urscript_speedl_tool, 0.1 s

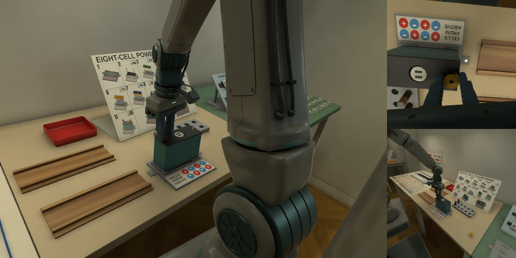R -40 358 604, 0 100 0, -60 0 -80, 25. Camera 1282, 6 48 88, 99 -12 0

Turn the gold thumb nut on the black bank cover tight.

speedl(in_tool([0.000, 0.000, 0.000, 0.02, -0.03, 2.04]), a=5)
rq_move(255)
